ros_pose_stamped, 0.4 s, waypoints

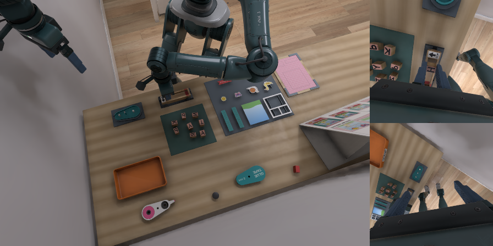R 567 -103 1104, 0 0 -100, 0 -100 0, 110. L 416 114 858, -1 0 -100, -68 -73 1, 23. Base. Camera 707 397 1532, -30 -22 -93, -50 87 -4
right_pose: {position: {x: 0.5674, y: -0.1029, z: 1.1044}, orientation: {x: 1.000, y: 0.000, z: 0.000, w: 0.000}}
right_gripper: {position: 0.1100}
left_pose: {position: {x: 0.4163, y: 0.1140, z: 0.8580}, orientation: {x: 0.930, y: -0.368, z: -0.003, w: 0.002}}
left_gripper: {position: 0.0231}
base: {forward: 0.0000, left: 0.0000, turn_left: 0.000}

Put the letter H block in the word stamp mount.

left_pose: {position: {x: 0.4199, y: 0.1101, z: 0.8549}, orientation: {x: 0.930, y: -0.368, z: -0.003, w: 0.002}}
left_gripper: {position: 0.0146}
